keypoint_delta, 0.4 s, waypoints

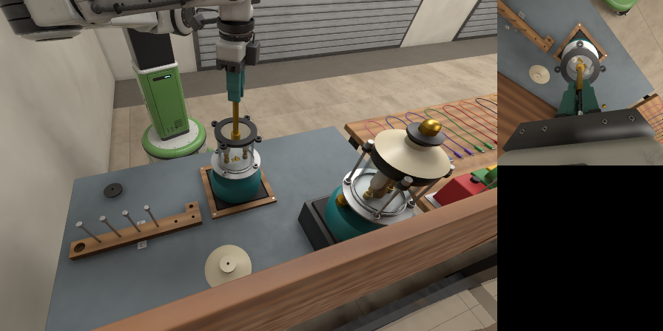R -18 285 477, 0 100 0, 28 0 96, 14. Base. Camera 637, 3 75 67, 100 -4 0

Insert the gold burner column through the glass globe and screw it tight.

R499527500504500512497500486 B500500500
